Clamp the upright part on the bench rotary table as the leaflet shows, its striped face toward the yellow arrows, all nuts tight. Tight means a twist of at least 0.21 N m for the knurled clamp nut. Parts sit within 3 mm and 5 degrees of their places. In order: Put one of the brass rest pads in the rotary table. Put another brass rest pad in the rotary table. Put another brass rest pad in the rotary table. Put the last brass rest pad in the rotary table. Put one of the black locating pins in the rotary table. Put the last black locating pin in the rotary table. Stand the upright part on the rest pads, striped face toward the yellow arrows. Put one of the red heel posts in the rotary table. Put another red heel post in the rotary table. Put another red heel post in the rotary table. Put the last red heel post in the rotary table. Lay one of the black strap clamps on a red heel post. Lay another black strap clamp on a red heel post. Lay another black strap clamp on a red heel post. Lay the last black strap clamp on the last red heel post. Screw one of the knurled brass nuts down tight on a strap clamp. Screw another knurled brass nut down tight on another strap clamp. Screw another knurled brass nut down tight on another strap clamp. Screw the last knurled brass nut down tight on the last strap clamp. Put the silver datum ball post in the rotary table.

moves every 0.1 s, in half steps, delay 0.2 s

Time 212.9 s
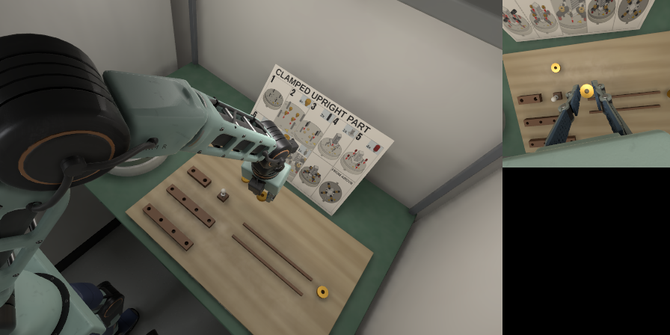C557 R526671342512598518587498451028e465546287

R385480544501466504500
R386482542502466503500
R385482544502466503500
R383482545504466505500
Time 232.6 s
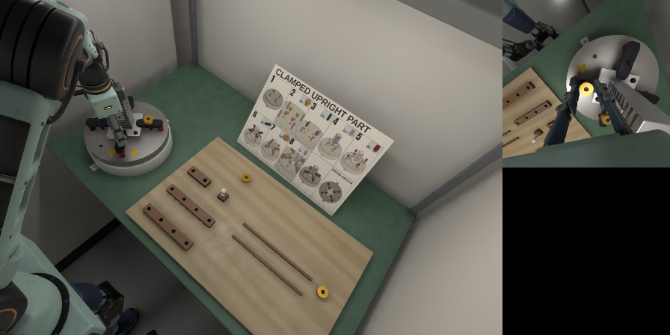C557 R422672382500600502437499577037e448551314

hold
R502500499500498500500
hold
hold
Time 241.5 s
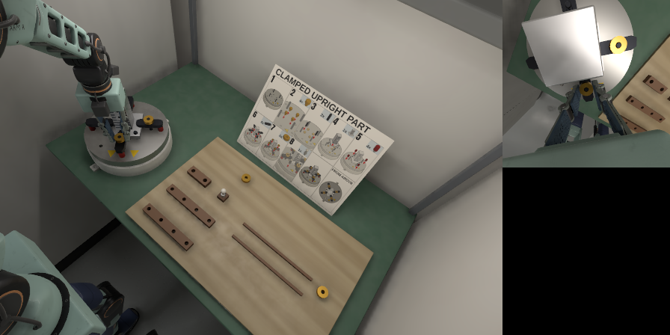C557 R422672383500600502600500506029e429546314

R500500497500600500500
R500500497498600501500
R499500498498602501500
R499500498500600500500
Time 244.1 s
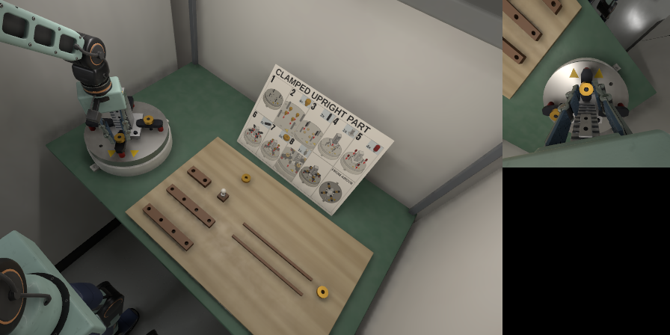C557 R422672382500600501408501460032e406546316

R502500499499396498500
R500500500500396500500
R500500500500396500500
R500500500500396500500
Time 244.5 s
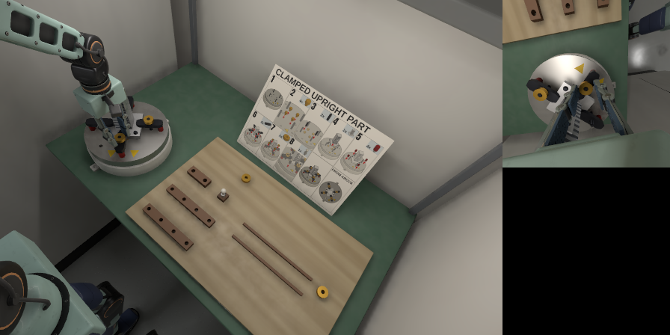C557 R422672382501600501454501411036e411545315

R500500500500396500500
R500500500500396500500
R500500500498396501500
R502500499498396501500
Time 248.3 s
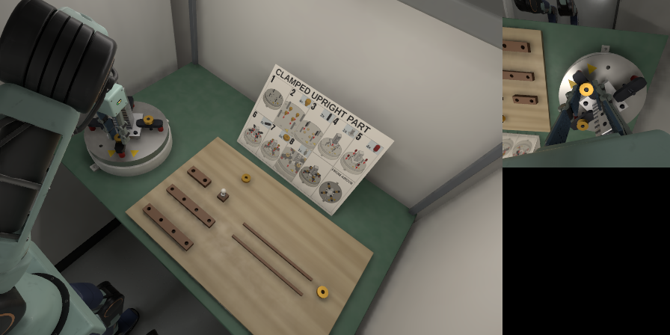C557 R422672382500600501409499542029e454555314

R502500499500604500500
R502500499500606500500
R502500499500606500500
R502500499500606500500
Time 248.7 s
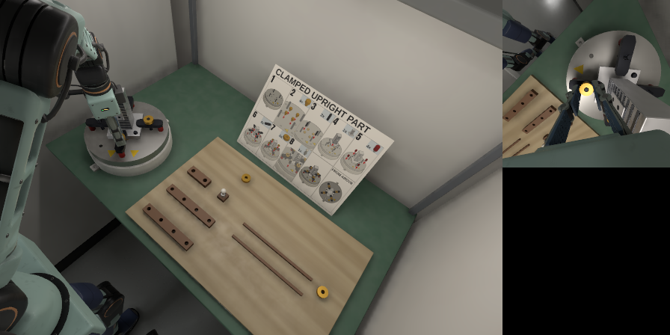C557 R422672382500600502466498594029e445551314

R502500499498604501500
R500500497498604501500
R500500497499604498500
R500500497499604498500
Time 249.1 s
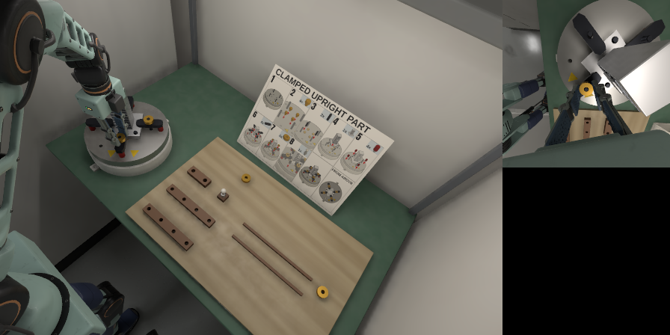C557 R422672382500600502545498589028e438548314

R500500497500604500500
R500500497500604500500
R500500497498604501500
R500500497498604501500
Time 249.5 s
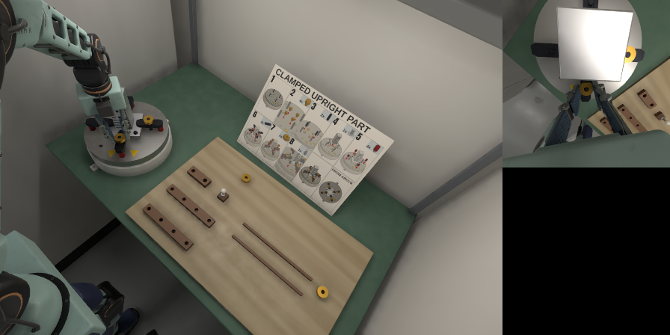C557 R422672382500600502596499530028e430546314

R500500497500604500500
R500500497500604500500
R500500497500604500500
R499500498500604500500
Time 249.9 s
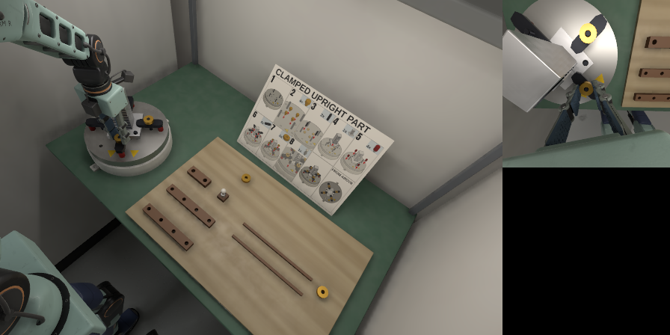C557 R422673382500600502587501452028e424545315

R499500498500604500500
R499500498500604500500
R499500498501604502500
R499498498501606502500
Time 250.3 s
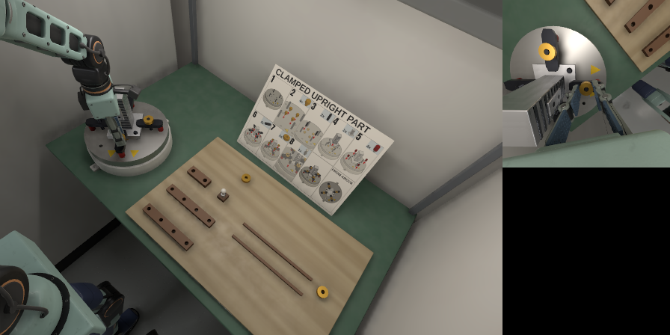C557 R422673382501600501526501404028e417545315

R499498498500606500500
R499498498500600500500
R499498498500576500500
R499500498500476500500
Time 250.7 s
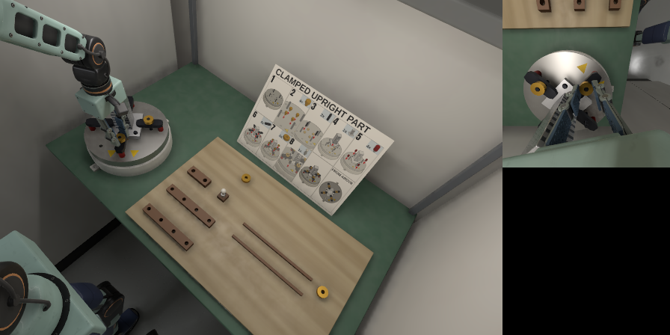C557 R422673382500600501449501414029e411546316

hold
hold
hold
hold
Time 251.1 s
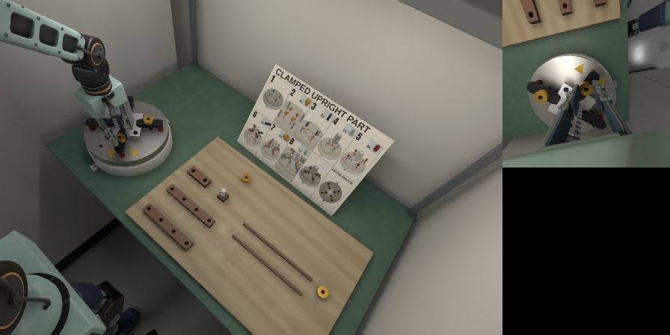C557 R422673382500600502442501418029e410546316

hold
hold
R498500501500508500500
R498500501500516500500
R500500500500514500500
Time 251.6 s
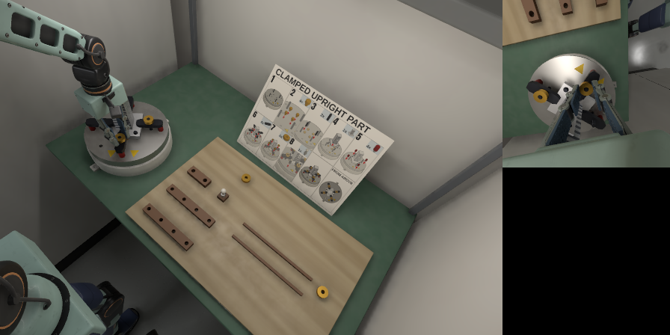C557 R422673382500600501442501419028e410546316

hold
hold
hold
hold
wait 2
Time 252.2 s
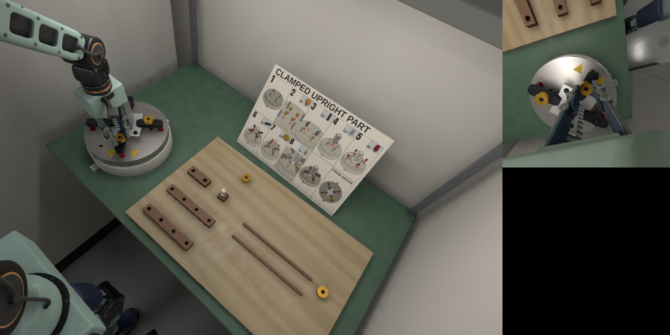C557 R422673382500600501437501423029e409546316

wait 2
R502500499500520500500
R502500499500536500500
R500500500500528500500
hold
R500500500
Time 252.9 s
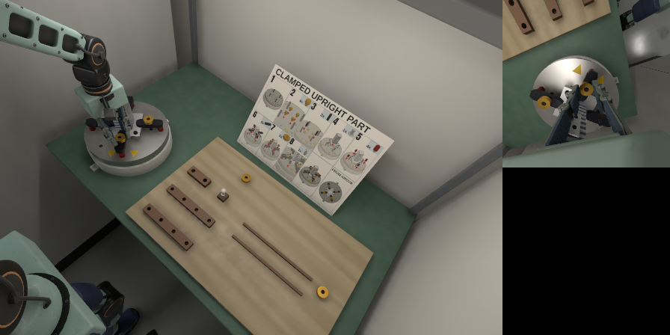C557 R423673382500600501427501432029e408546316

hold
R500500500500504500500
R500500500500518500500
R500500500500532500500
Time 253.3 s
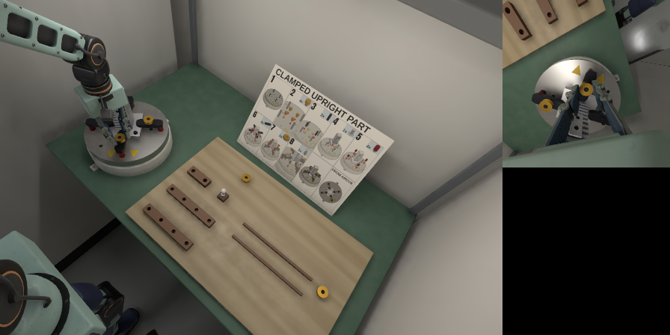C557 R423673382500600501424501435029e408546316

R500500500500524500500
hold
R500500500
hold
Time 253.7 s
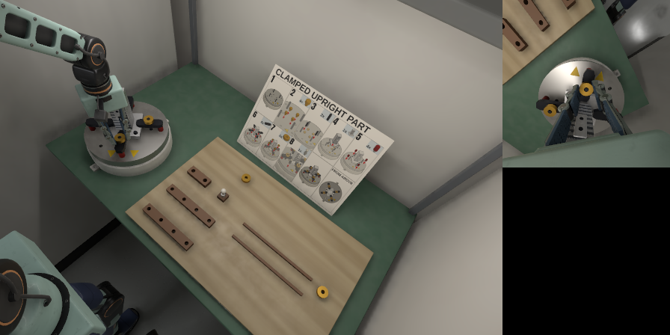C557 R423673382500600501415501448029e407546316

hold
R500500500500518500500
R500500500500534500500
R500500500500524500500
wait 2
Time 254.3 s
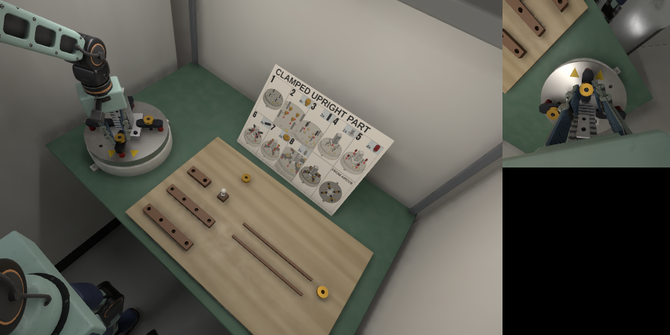C557 R423673382500600501409500459029e406547316

R500500500500502500516
hold
hold
hold
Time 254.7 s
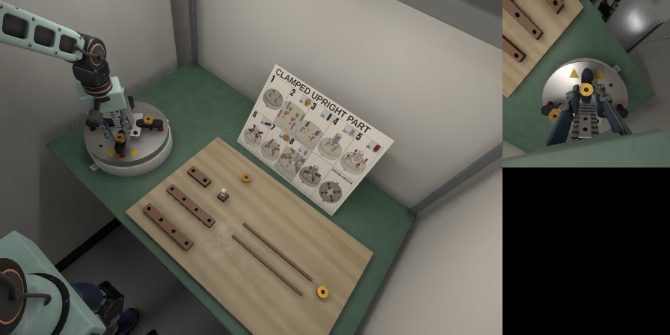C557 R422673382500600501408500462030e405547316

R500496500
R500482500
R503468498
R519464485500496500500
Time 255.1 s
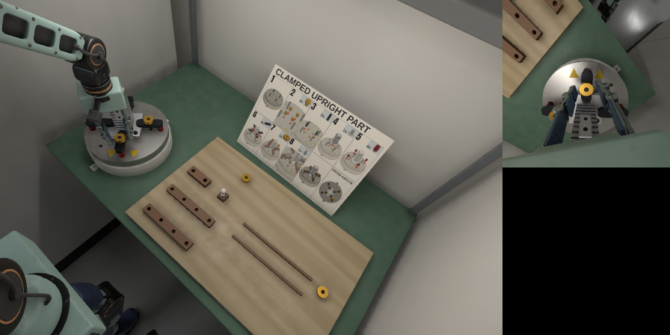C557 R423672382500600501407500462045e405547316

R541470471500490500500
R569480455500484500500
R589490442500478500500
R598498434500474500500
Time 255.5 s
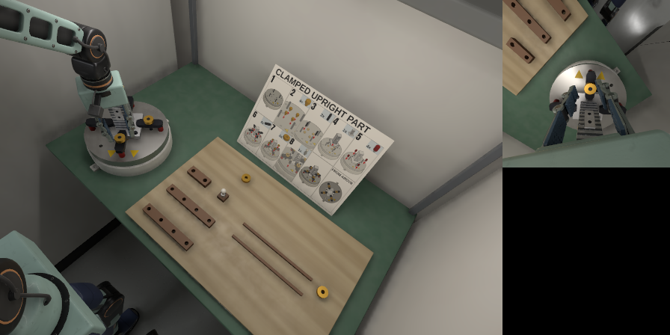C557 R427665379500600501409501459045e408543311

R598504434500474500500
R598506434497474500500
R600508436497474500500
R601510435499474498500
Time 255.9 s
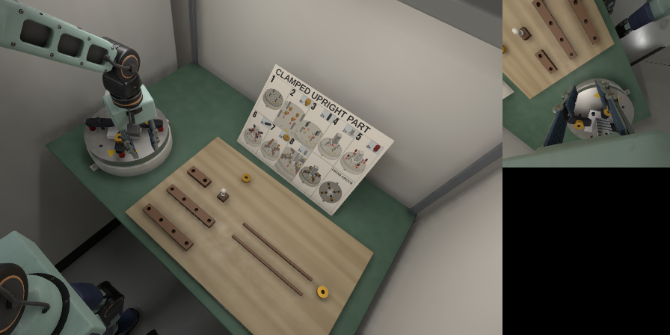C557 R448665365500600502418501443045e418538304

R601510435499474498500
R598510434500474500500
R600510436500474500500
R600512436499474498500
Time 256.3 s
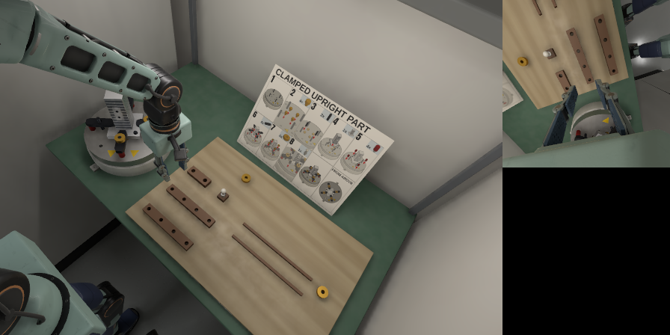C557 R470667351500600501431501428045e428538301

R600512436499474498500
R600514436499474498500
R602514436500474497500
R600514436500474497500
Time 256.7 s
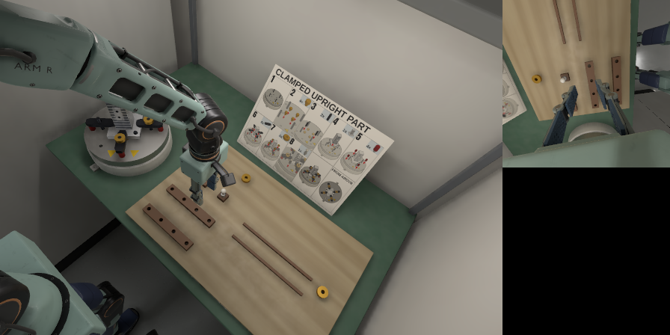C557 R492669336500600501447500415045e439540299

R598514437499474498500
R600514436499474498500
R601516435500474500500
R601516435502474499500
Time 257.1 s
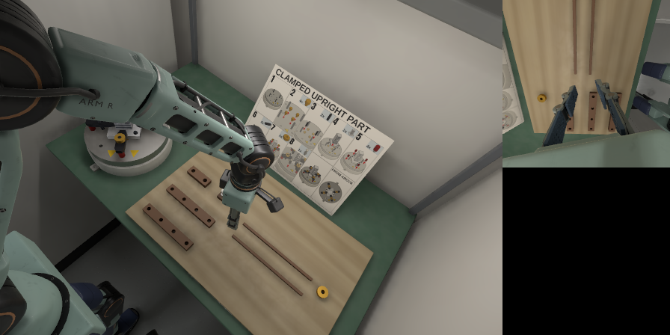C557 R514672322500600500464501407045e453544298

R600516436500474497500
R598518437500474497500
R598520437499474498500
R598520437499474498500
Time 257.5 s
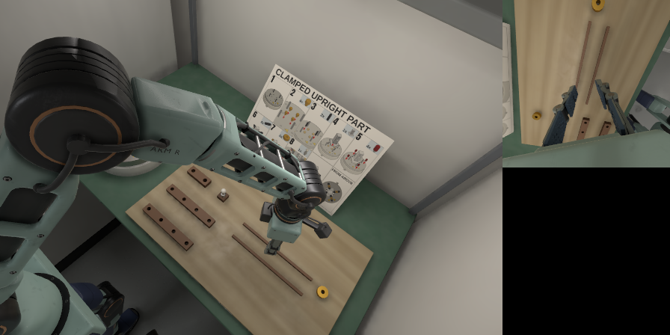C557 R537676308500600500484500401045e469552293

R598522437500474497500
R590526443500476497500
R581528448500480497500
R562532462500488497500
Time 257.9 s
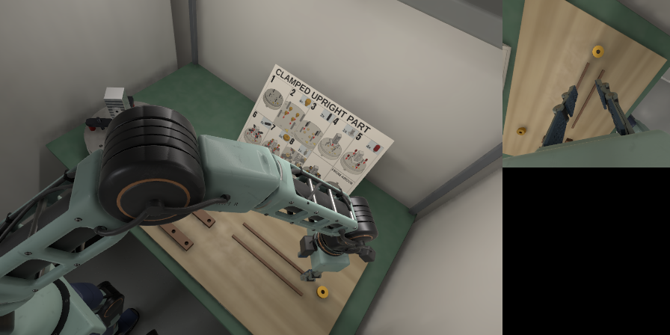C557 R559680294500600500504500400045e484564286

R542536473
R520534487
R508526497
R501514502
